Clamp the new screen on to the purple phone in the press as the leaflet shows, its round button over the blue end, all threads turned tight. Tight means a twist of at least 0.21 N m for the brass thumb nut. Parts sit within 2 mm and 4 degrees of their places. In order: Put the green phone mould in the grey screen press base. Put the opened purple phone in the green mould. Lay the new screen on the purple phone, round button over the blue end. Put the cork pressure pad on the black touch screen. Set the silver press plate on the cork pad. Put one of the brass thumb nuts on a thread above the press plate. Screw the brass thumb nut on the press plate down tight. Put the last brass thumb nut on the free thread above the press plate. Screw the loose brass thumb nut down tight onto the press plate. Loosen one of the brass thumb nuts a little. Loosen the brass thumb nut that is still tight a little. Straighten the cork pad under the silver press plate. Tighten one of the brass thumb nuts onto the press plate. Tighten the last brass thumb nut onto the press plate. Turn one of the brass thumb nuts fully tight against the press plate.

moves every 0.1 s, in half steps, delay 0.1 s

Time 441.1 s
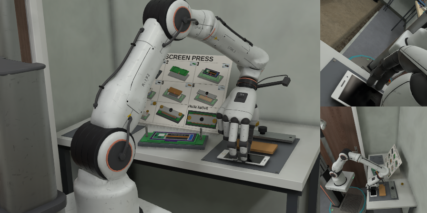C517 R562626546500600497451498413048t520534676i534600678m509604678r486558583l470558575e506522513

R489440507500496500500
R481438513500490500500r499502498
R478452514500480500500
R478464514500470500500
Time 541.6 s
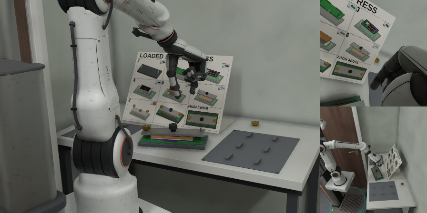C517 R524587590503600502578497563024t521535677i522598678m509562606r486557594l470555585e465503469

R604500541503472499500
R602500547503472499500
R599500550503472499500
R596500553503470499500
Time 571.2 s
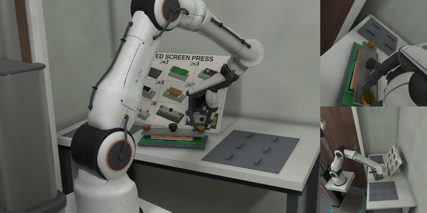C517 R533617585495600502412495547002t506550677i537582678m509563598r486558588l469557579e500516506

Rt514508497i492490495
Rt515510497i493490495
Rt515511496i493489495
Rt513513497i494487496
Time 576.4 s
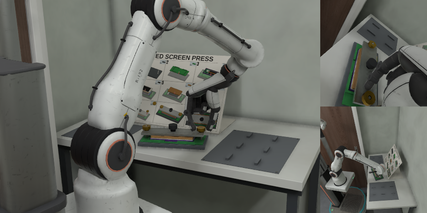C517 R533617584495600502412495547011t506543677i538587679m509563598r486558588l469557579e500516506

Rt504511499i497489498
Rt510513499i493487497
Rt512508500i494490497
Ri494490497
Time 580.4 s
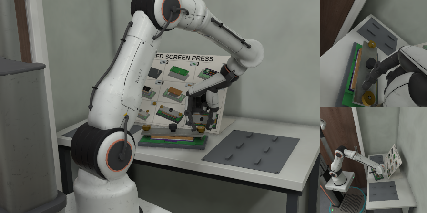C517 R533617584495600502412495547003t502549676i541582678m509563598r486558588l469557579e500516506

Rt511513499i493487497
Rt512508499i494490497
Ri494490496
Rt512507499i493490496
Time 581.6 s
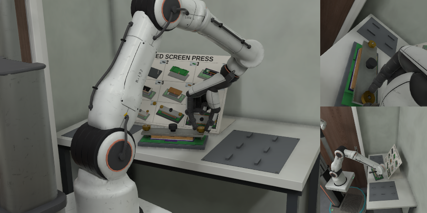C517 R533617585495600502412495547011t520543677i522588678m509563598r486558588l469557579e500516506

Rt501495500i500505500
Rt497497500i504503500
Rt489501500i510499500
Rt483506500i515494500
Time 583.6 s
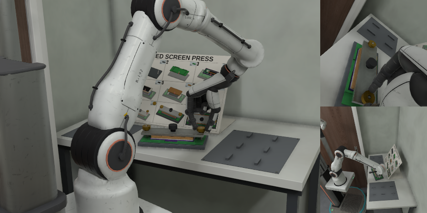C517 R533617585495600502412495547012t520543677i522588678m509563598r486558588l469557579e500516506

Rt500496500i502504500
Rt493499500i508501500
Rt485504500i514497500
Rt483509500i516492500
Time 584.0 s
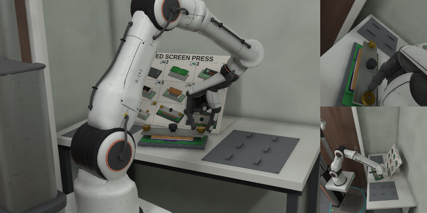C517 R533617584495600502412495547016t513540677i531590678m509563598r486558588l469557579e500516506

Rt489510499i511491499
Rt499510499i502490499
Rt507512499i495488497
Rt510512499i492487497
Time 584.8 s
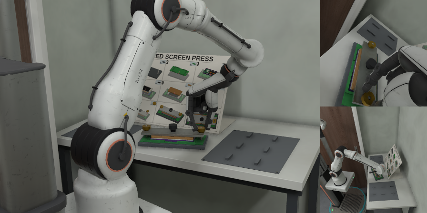C517 R533617585495600502412495547002t505550677i537582679m509563598r486558588l469557579e500516506

Rt515508497i492490495
Rt515510496i492489495
Rt514511496i493488495
Rt512513496i495487495
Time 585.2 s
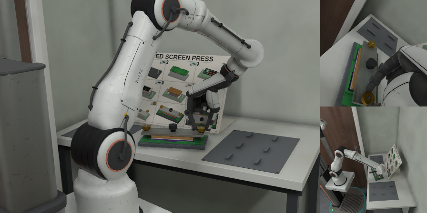C517 R533617585495600502412495547009t515545677i528587679m509563598r486558588l469557579e500516506

Rt510514496i497486496
Rt503499500i497501500
Rt501496500i499504500
Rt500495500
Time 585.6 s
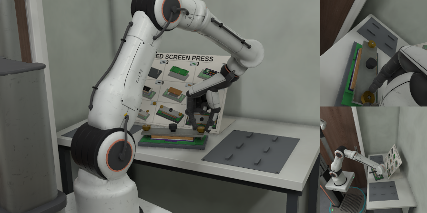C517 R533617585495600502412495547014t521542677i522589678m509563598r486558588l469557579e500516506

Rt495498500i505502500
Rt488502500i512499500
Rt483507500i516494500
Rt485509499i514492499
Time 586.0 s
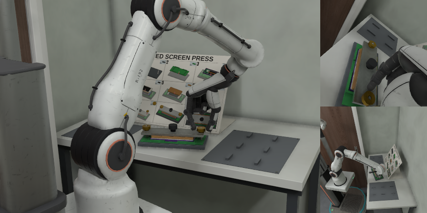C517 R533617584495600502412495547013t509542677i535589678m509563598r486558588l469557579e500516506

Rt494510499i506491499
Rt504511499i497489498
Rt510513499i493487497
Rt512507500i494490497
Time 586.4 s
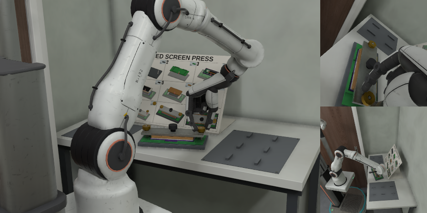C517 R533617585495600501412495547000t504552676i539580678m509563598r486558588l469557579e500516506

Ri494491497
Rt512507499
Rt512507498i493491496
Rt513508497i493491495
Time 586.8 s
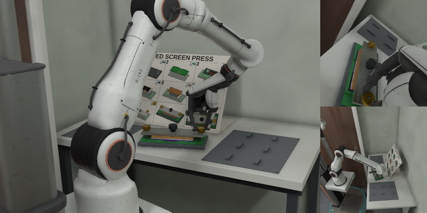C517 R533617585495600502412495547003t508549677i536582679m509563598r486558588l469557579e500516506

Rt514509497i492491495
Rt514511497i493489496
Rt513512496i494488496
Rt512513496i496487496
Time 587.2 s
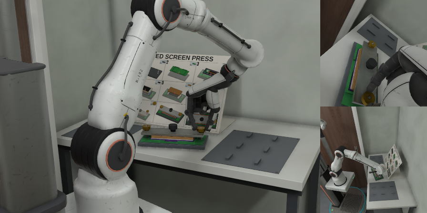C517 R533617585495600502412495547010t516544677i526587679m509563598r486558588l469557579e500516506

Rt505499499i496500499
Rt503498500i499503500
Rt502496500i500505500
Rt498498500i503503500
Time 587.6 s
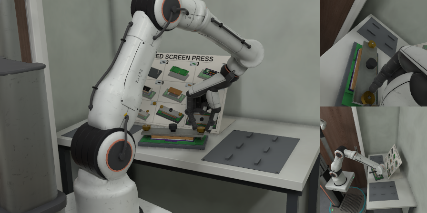C517 R533617585495600502412495547015t520541677i522589678m509563598r486558588l469557579e500516506

Rt491500500i509500500
Rt484505500i515495500
Rt483509500i515492500
Rt491510499i509491499
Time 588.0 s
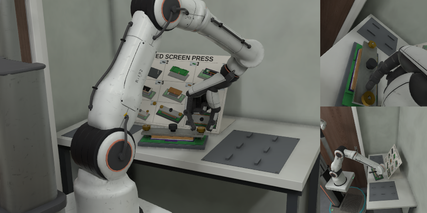C517 R533617584495600502412495547013t508542677i536588678m509563598r486558588l469557579e500516506

Rt500511499i500490498
Rt508512499i494488497
Rt511512499i493487497
Rt512508499i494490497
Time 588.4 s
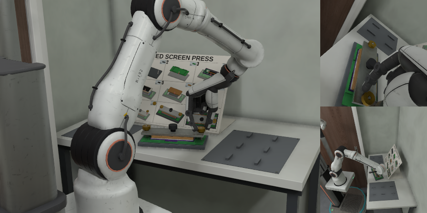C517 R533617585495600502412495547000t504551677i539580678m509563598r486558588l469557579e500516506

Rt512507499i494491496
Rt513507499i494491496
Rt514508498i493491496
Rt515509497i493490495
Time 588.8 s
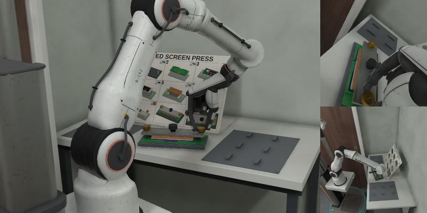C517 R533617585495600502412495547004t507549677i536583679m509563598r486558588l469557579e500516506

Rt515510496i492489495
Rt514512496i493488495
Rt513513496i495487495
Ri497487496
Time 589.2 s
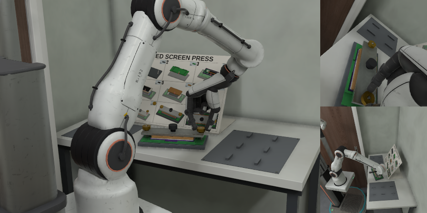C517 R533617585495600502412495547011t518544677i524587678m509563598r486558588l469557579e500516506

Rt503498500i498501500
Rt501496500i499504500
Rt499496500i501504500
Rt494498500i507502500
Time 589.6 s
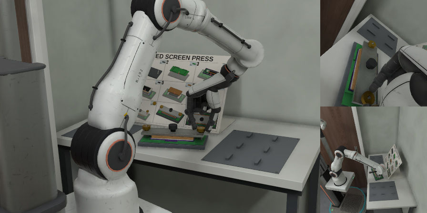C517 R533617585495600502412495547015t521541677i522590678m509563598r486558588l469557579e500516506

Rt487503500i513498500
Rt483508500i516493500
Rt487510500i512491500
Rt496510499i504490499
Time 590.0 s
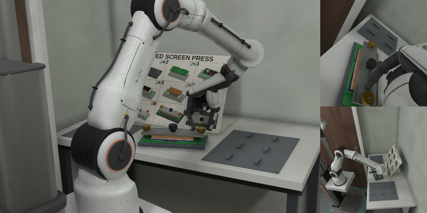C517 R533617584495600502412495547010t505544677i538587678m509563598r486558588l469557579e500516506

Rt506511499i496488497
Rt511512498i493487496
Rt512507500i494490497
Ri494491497
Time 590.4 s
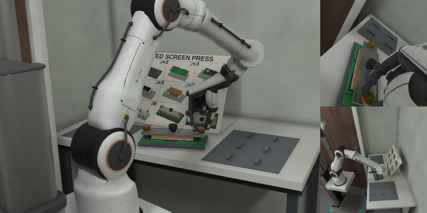C517 R533617584495600501412495547000t505552676i539580678m509563598r486558588l469557579e500516506

Rt512506499i494491496
Rt512507498i493491496
Rt513508497i493491495
Rt514509497i493490496
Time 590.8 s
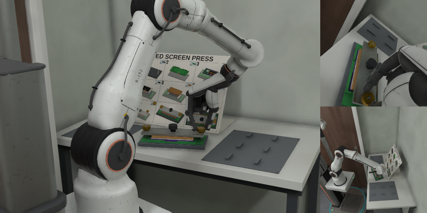C517 R533617585495600502412495547005t510547677i533584678m509563598r486558588l469557579e500516506

Rt514511496i493489495
Rt513512496i494488496
Rt511513496i495487496
Rt505499500i497501500
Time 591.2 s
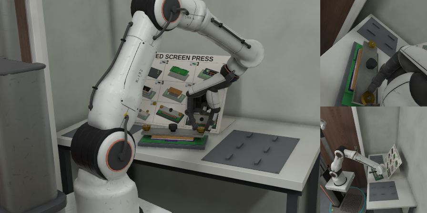C517 R533617585495600502412495547011t519543677i523587678m509563598r486558588l469557579e500516506

Rt503497500i499504500
Rt501496500i500505500
Rt496498500i504503500
Rt489501500i511499500
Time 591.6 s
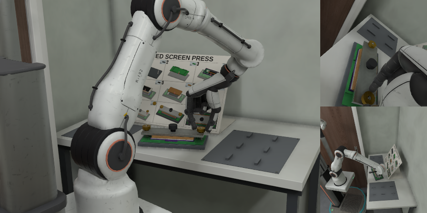C517 R533617584495600502412495547017t520539677i523592678m509563598r486558588l469557579e500516506

Rt484506500i516494500
Rt484509500i514491500
Rt492510499i507491499
Rt502511499i498490498
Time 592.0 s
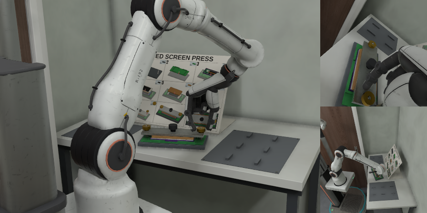C517 R533617585495600502412495547004t502548677i541583678m509563598r486558588l469557579e500516506

Rt510513499i494488497
Rt510512499i493487496
Rt512507500i495490497
Rt512507499i494491496
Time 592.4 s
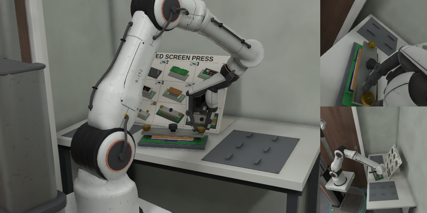C517 R533617585495600502412495547000t505552677i538580678m509563598r486558588l469557579e500516506

Rt513507498i493491496
Rt514507497i492491495
Rt515509497i492490495
Rt515510497i493489496
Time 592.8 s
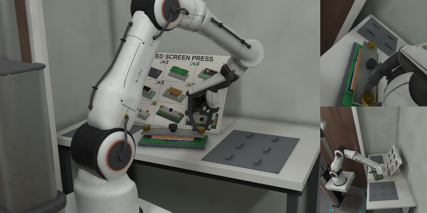C517 R533617585495600502412495547007t510546676i531585678m509563598r486558588l469557579e500516506

Rt514512497i494488496
Rt513513496i496487496
Ri498486496
Rt503498499i498502499
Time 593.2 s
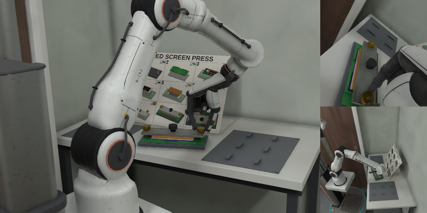C517 R533617585495600502412495547011t519544677i523588679m509563598r486558588l469557579e500516506

Rt501495500i499504500
Rt499496500i502504500
Rt493499500i508501500
Rt486504500i514497500
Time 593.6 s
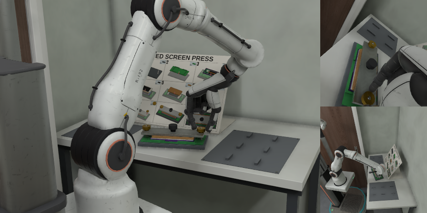C517 R533617584495600502412495547017t518539677i526591678m509563598r486558588l469557579e500516506

Rt483509500i516492500
Rt488510500i510491500
Rt498510499i502490498
Rt507512499i495488497
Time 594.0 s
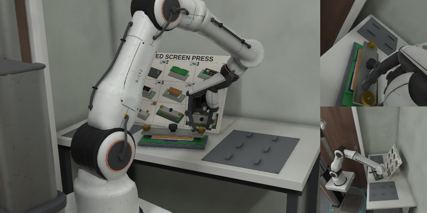C517 R533617584495600502412495547002t502550677i541581678m509563598r486558588l469557579e500516506

Rt511512498i493487496
Rt511507500i494490497
Rt511506500i494491497
Rt512507499i494491496
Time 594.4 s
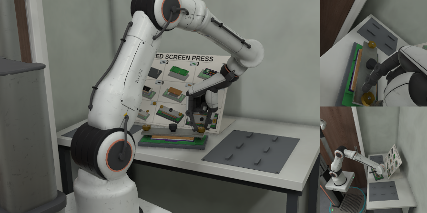C517 R533617585495600502412495547000t506551677i538581679m509563598r486558588l469557579e500516506

Rt513507498i493491496
Rt514508497i493491495
Rt514509496i493490495
Rt513511496i493489495
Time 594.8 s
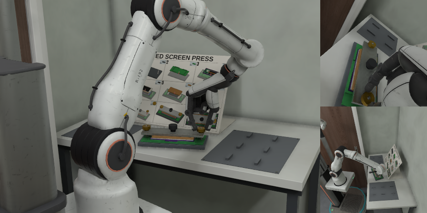C517 R533617585495600502412495547007t512546677i532585678m509563598r486558588l469557579e500516506

Rt512512496i494488496
Rt510514496i496487496
Rt504499500i497501500
Rt502496500i499504500
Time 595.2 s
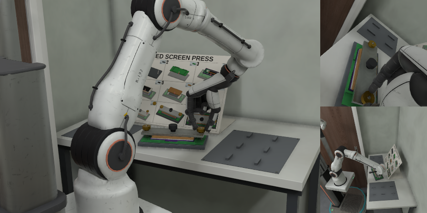C517 R533617585495600502412495547011t520544677i523587678m509563598r486558588l469557579e500516506

Rt501496500i501505500
Rt495498500i505503500
Rt488502500i512499500
Rt483507500i516493500
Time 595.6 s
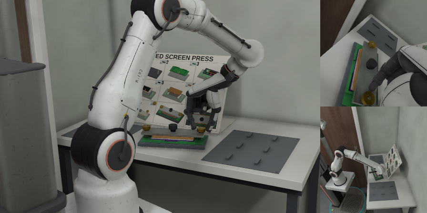C517 R533617584495600502412495547017t518539677i526592678m509563598r486558588l469557579e500516506

Rt485509500i513491500
Rt494510499i505491499
Rt504511499i497489498
Rt510513499i493487497
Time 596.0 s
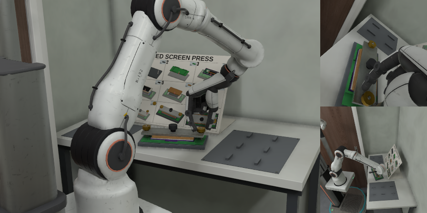C517 R533617585495600502412495547000t503551676i540581678m509563598r486558588l469557579e500516506

Rt512508500i494490497
hold
Rt512507499i495491496
Rt513507498i494491496
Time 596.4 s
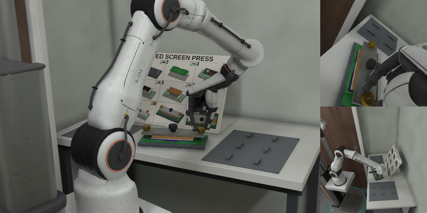C517 R533617585495600502412495547000t505551677i538581678m509563598r486558588l469557579e500516506

Rt514507497i492491495
Rt515508497i492491495
Rt515510497i492490496
Rt515512497i494488496
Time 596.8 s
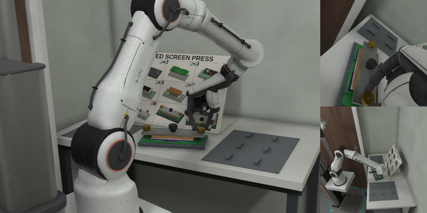C517 R533617585495600502412495547008t512545677i530586678m509563598r486558588l469557579e500516506

Ri496487496
Rt506499500i497500500
Rt503497499i498503499
Rt502496499i499504499
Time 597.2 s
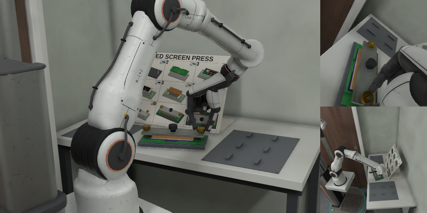C517 R533617585495600502412495547014t520542677i522589678m509563598r486558588l469557579e500516506

Rt499497500i503503500
Rt491500500i509500500
Rt484505500i515495500
Rt483509500i515492500
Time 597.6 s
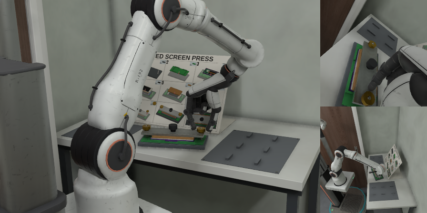C517 R533617584495600502412495547015t511541677i532590678m509563598r486558588l469557579e500516506

Rt490510500i509492500
Rt501511500i501490499
Rt509513499i495488497
Rt511512498i493487496
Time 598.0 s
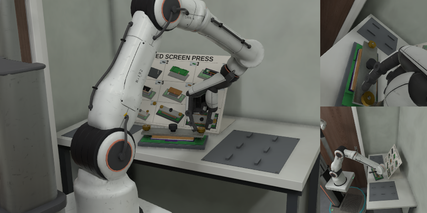C517 R533617585495600502412495547000t504552677i540580678m509563598r486558588l469557579e500516506

Rt512507499i494490497
Ri493490496
Rt513507499i493491496
Rt513508498i493490496
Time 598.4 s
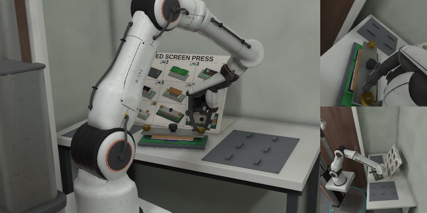C517 R533617585495600502412494547003t507549677i537582679m509563598r486558588l469557579e500516506

Rt513509497i492490496
Rt513510496i492489495
Rt513512496i493488495
Rt512513496i496487495
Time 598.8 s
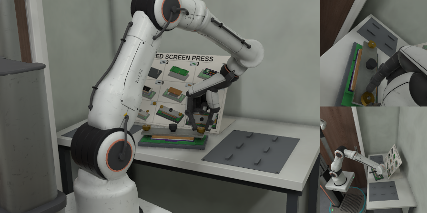C517 R533617585495600502412495547010t516544677i526587678m509563598r486558588l469557579e500516506

Ri498487496
Rt503498500i498502500
Rt501496500i499505500
Rt500496500i501505500
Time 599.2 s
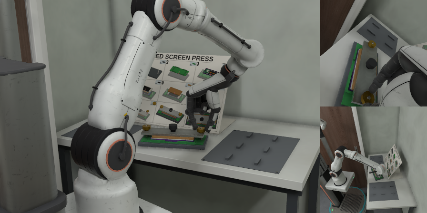C517 R533617585495600502412495547014t521541677i522589678m509563598r486558588l469557579e500516506

R499498497t494498500i507502500
Rt486503500i513497500
Rt483508500i516493500
Rt487510499i512491499
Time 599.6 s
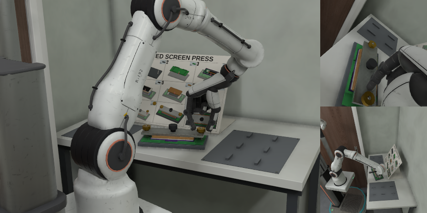C517 R533617584495600502412495547014t511541677i533589678m509563598r486558588l469557579e500516506

Rt497510499i504491499
Rt505511499i496489498
Rt510512499i493487497
Rt511507500i494491497
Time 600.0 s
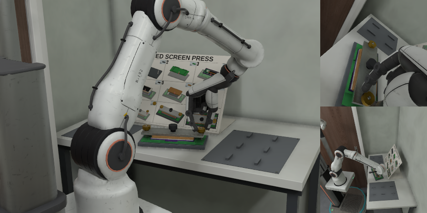C517 R533617585495600501412495547000t504552676i539580678m509563598r486558588l469557579e500516506

Rt511507499
Rt512507499i494492497
Rt513507498i493492496
Rt514508498i493492496
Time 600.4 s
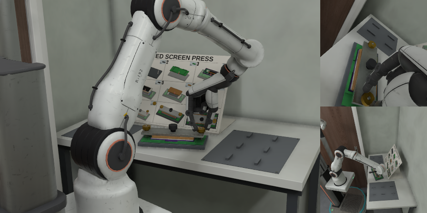C517 R533617585495600502412495547003t507549677i535582679m509563598r486558588l469557579e500516506

Rt515509497i493491496
Rt514511496i493490495
Rt514512496i494488496
Ri495488496
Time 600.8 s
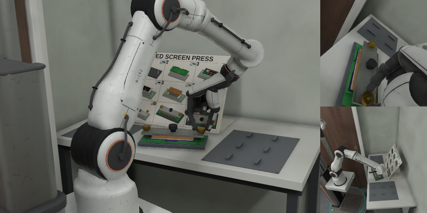C517 R533617585495600502412495547010t516544677i526587678m509563598r486558588l469557579e500516506

Rt506499500i496501500
Rt504497500i499504500
Rt502496500i500505500
Rt497498500i504503500
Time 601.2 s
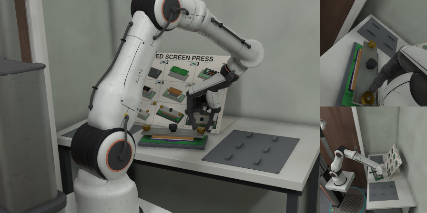C517 R533617585495600502412495547015t521540677i522590678m509563598r486558588l469557579e500516506

Rt489501500i510499500
Rt484506500i516494500
Rt485510499i515491499
Rt492510499i507491499
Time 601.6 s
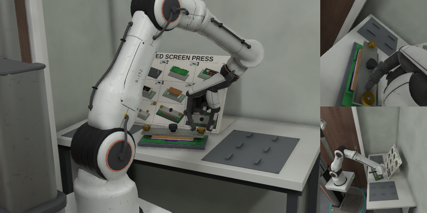C517 R533617584495600502412495547009t505544677i539586678m509563598r486558588l469557579e500516506

Rt502511499i499490498
Rt509512499i493488497
Rt511512499i493487497
Rt512508500i494490497
